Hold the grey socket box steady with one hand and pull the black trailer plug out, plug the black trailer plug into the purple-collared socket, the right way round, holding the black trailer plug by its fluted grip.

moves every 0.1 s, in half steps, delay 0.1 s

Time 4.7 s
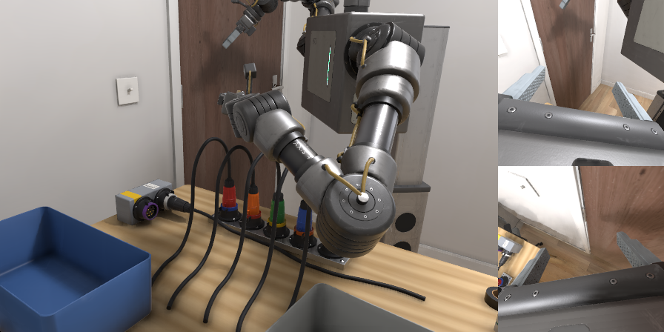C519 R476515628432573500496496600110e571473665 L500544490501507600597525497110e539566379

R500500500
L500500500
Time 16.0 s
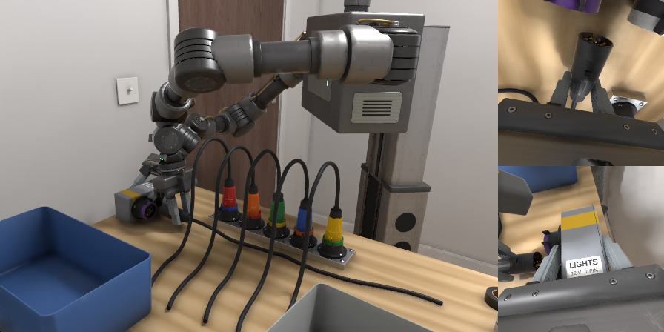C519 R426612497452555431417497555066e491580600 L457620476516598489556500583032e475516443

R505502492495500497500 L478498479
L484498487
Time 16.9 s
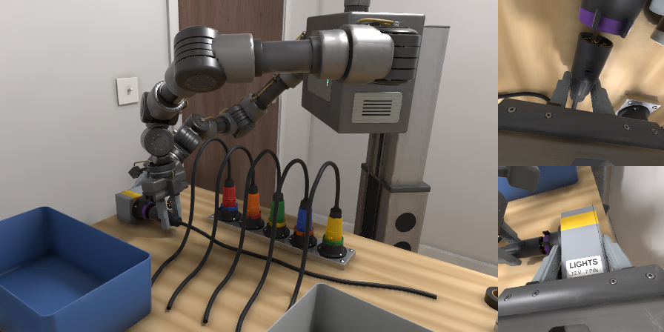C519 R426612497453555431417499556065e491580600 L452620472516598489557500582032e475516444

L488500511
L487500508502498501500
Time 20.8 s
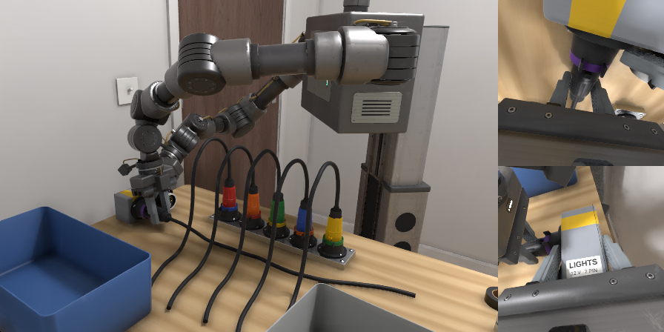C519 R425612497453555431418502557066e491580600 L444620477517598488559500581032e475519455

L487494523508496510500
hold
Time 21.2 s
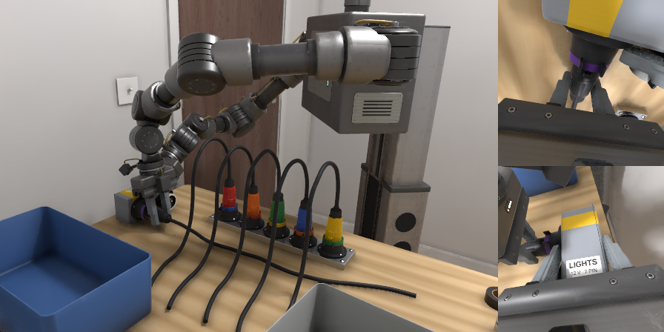C519 R425612497454555430417500555065e490579600 L444620477515598489557500582032e475519453

hold
R525506476495490497500 L486492517505500503500
R521506483497492498500 L495494511503498502500
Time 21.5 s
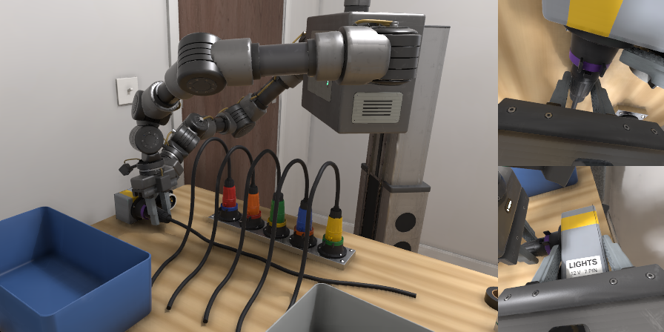C519 R425612497454555430417500555065e490579600 L444620477515598489557500582032e475519453

R513504487498498499500 L503496502502498501500
R505502496501504503500 L514498493499498497500
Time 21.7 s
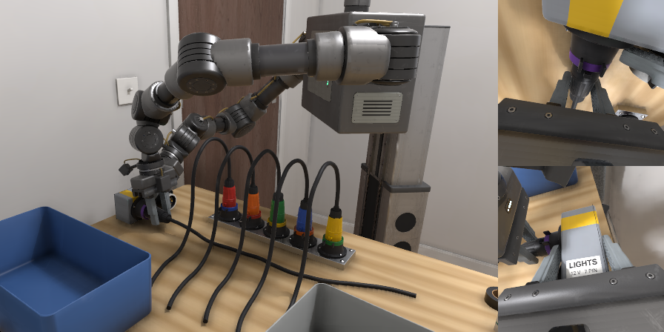C519 R426612497454555430416500555065e490579600 L445620477515598489557500582032e475518452

R499502502502508504500 L518498488498498496500
hold
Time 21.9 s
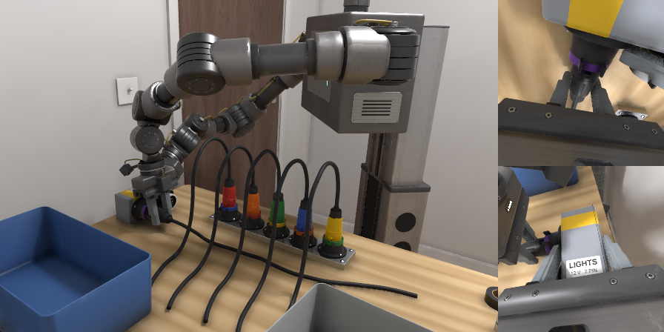C519 R427612496454555430416500555065e491580600 L446620477516598489557500582032e475518451

hold
hold
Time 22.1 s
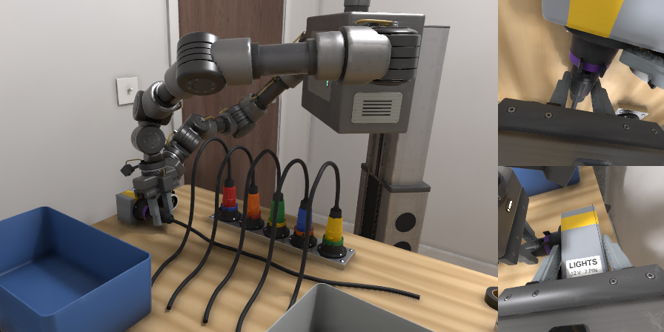C519 R427612496454555430417500555065e491580600 L446620476516598489556500583032e475518451

R493502503501504503500 L501498498501500498517
R497504501500502500513 L497498505502500501500
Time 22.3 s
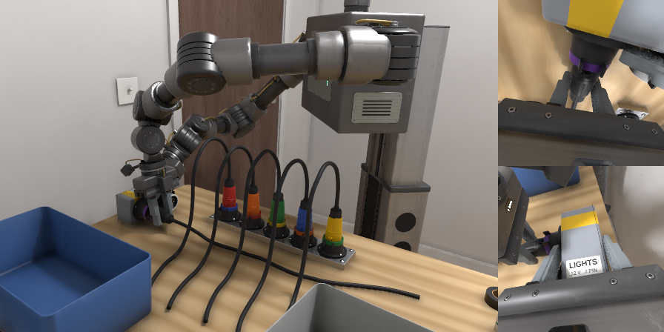C519 R427612496454555430417501555065e491580600 L446620476517598489557500583032e475518451

R498504499 L495498504
L495498504
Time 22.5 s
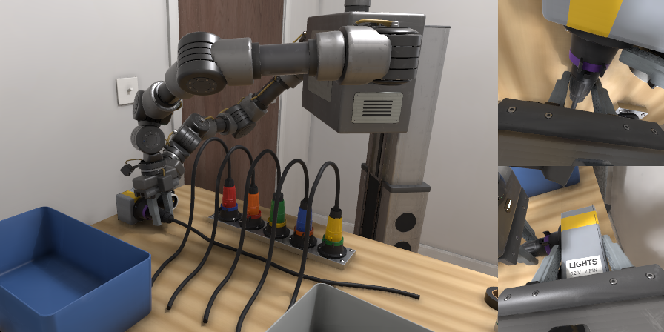C519 R427612496454555430417501555079e491580600 L446620477516598489556500583049e475518451

R499502497501500503500
hold
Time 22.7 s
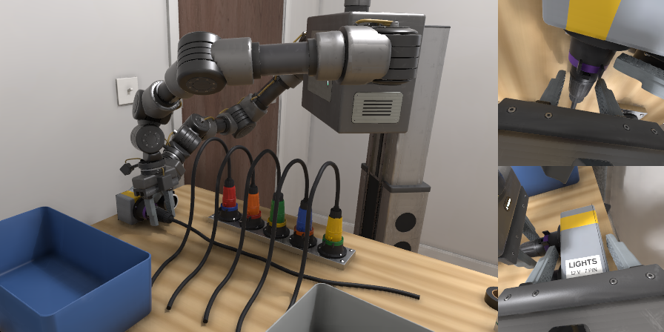C519 R427612496454555430417500555078e491580600 L445620477516598490556500583049e475518451

hold
R500500500
R504496505 L500492500
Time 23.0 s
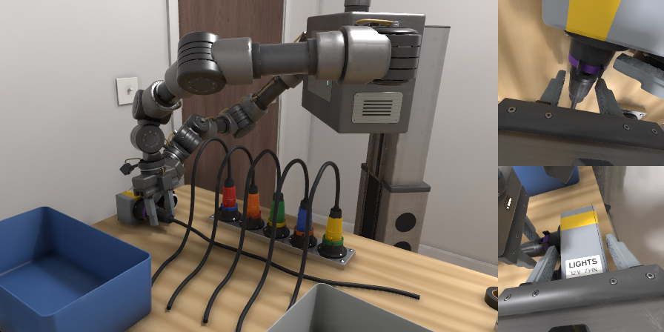C519 R427612496454555430417500555078e491580600 L445620477516598490556500583049e475518451

R509490511 L499482502
R516476523 L496466502
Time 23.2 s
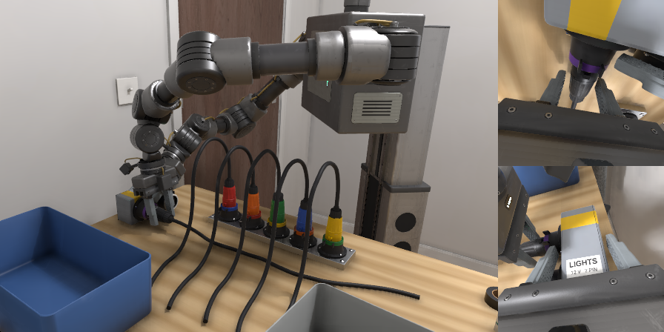C519 R428611497454555430417500555078e491580601 L445618477516598490556500583049e475517451

R522462531 L498454503
R525442538 L499436502
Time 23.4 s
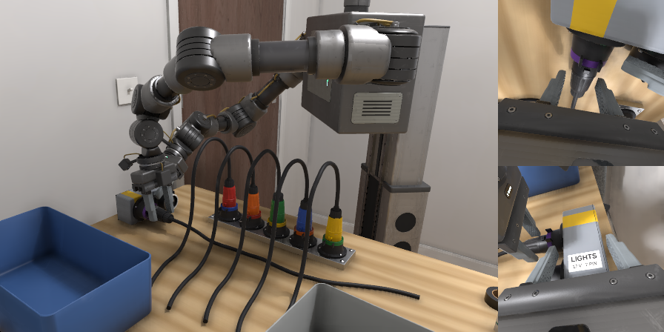C519 R429608500454555430417500555078e491579605 L445614477516598490556500583049e475514451

R525428538e494478542 L503424499
R523416534 L506418494
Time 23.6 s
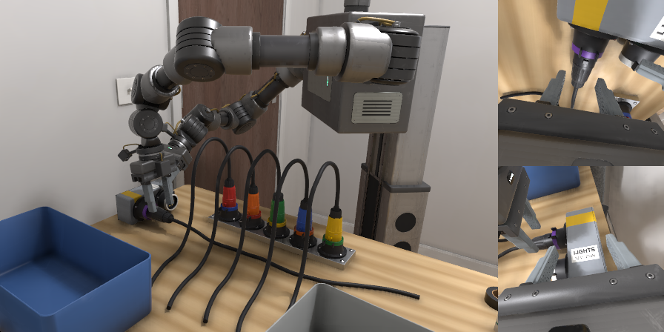C519 R432601504453554430417500555078e491577609 L445607478515598490556500583049e475508449

R520412528 L511420491
R515418522 L514428490
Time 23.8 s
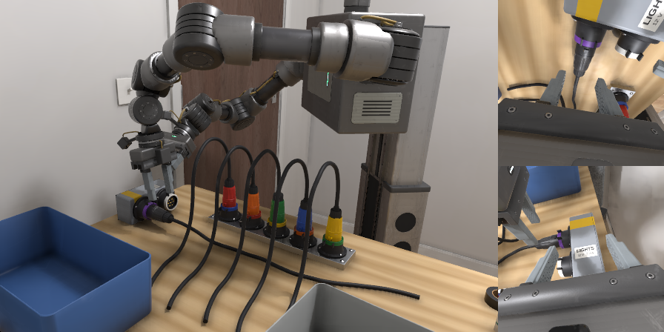C519 R435590508453554430417500555078e489573613 L446597476515598490556500583049e475502446

R509430515 L514440490
R506446509 L513454492e508458488
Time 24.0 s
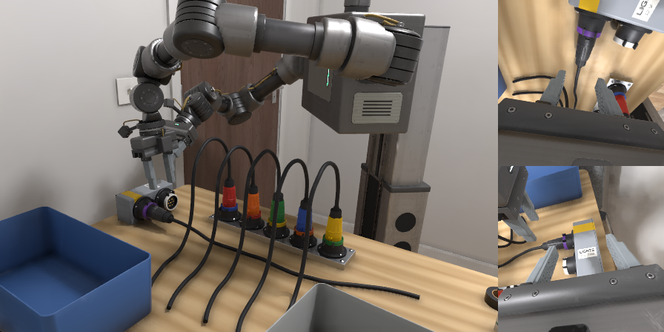C519 R435585509453554430417500555078e486569614 L447592476515598490557500583049e476498443

R504460505 L509468494e507464493
R503478502 L505482496
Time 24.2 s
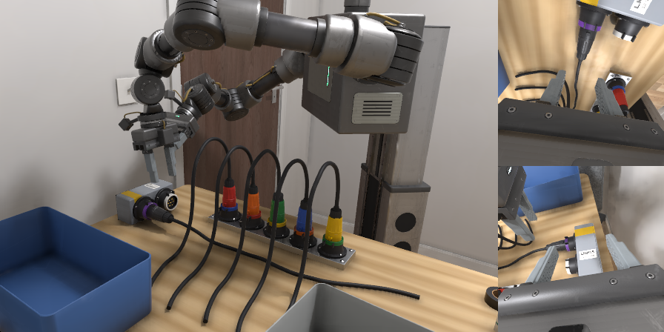C519 R436581510453554430417500555078e484566615 L448588475516598490557500582049e477494443

hold
L500500500
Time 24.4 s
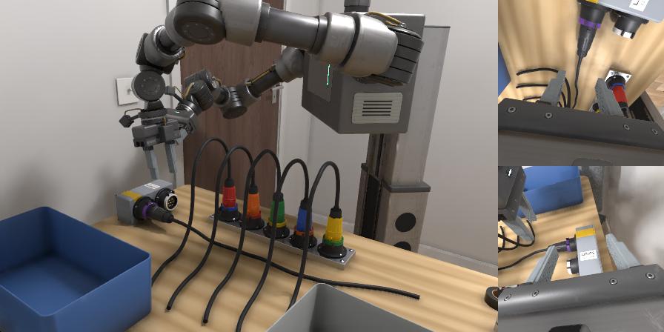C519 R436580510453554430417500555078e484565615 L448587475516598490556500583049e477493442

hold
hold
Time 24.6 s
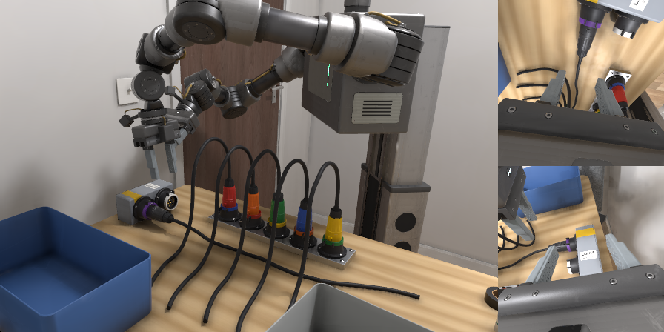C519 R436580510454554430417500555078e484565615 L448588475516598490556500583049e477493442

hold
hold
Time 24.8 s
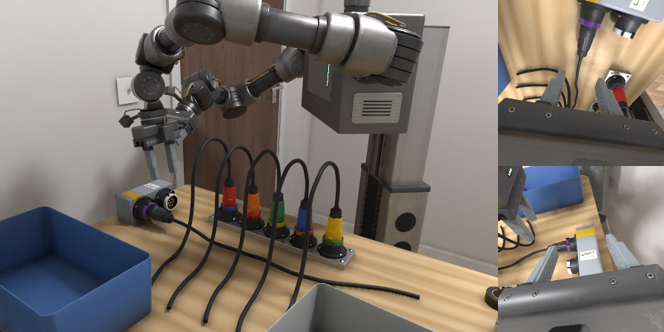C519 R436580510454554430417500555078e484565615 L448588475516598490556500583049e477493442

hold
hold
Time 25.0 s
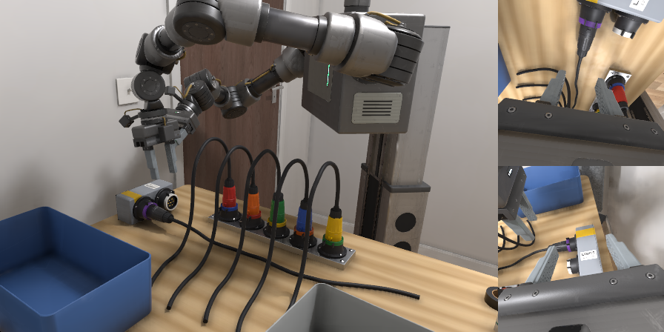C519 R436580510454554430417500555078e484565615 L448588475516598490556500583049e477493442

hold
hold
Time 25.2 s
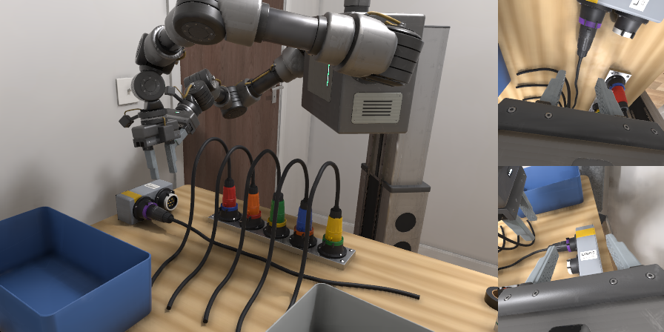C519 R436580510454554430417500555078e484565615 L448588475516598490556500583049e477493442

hold
hold
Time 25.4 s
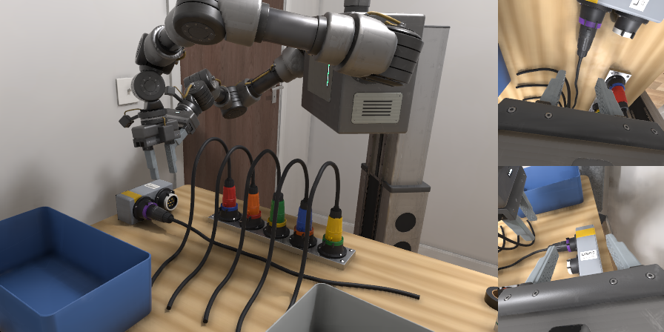C519 R436580510454554430417500555078e484565615 L448588475516598490556500583049e477493442

done
